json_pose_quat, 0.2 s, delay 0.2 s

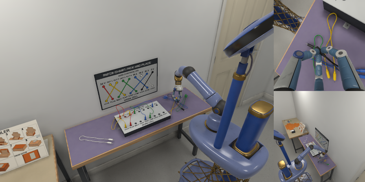R 515 -76 92, -34 28 -90, 93 -6 -37, 6, tips 0 -8 144, 13 6 145, -10 3 144. Base. Camera -408 974 1157, 69 -44 -57, -57 -82 -6
{"arm": {"position": [0.515, -0.076, 0.092], "rotation": [0.222, -0.726, -0.650, 0.034], "gripper": 0.006, "thumb": [0.000, -0.008, 0.144], "index": [0.013, 0.006, 0.145], "middle": [-0.010, 0.003, 0.144]}, "base": [0.000, 0.000, 0.000]}

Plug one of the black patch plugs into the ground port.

{"arm": {"position": [0.527, -0.092, 0.107], "rotation": [0.077, -0.644, -0.743, -0.164], "gripper": 0.000, "index": [0.008, 0.004, 0.143], "middle": [-0.006, 0.003, 0.142]}}
